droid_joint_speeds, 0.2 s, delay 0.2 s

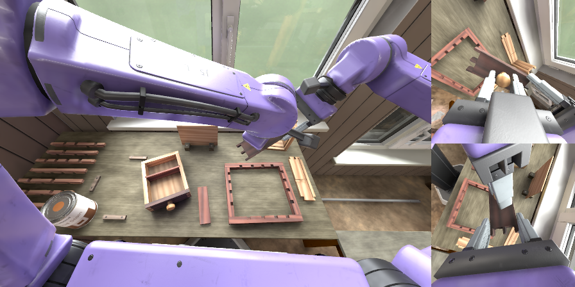R joints 132 63 70 112 105 96 -109, 429 -172 276, -2 47 -88, 80 53 27, 57. L joints 160 1 62 108 -35 -51 149, 400 -117 264, 45 -25 -86, 64 -57 51, 35. Torso joints 517. Base. Head 3 53. Camera 124 4 584, 61 3 -79, 6 -100 0

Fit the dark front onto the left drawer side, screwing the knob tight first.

[0.00, 0.00, 0.00, 0.00, 0.00, 0.00, 0.00, 0.51, 0.00, -0.01, -0.01, -0.01, 0.01, 0.01, 0.01, 0.77, 0.000, 0.000, 0.000, 0.00, 0.00, 0.00]
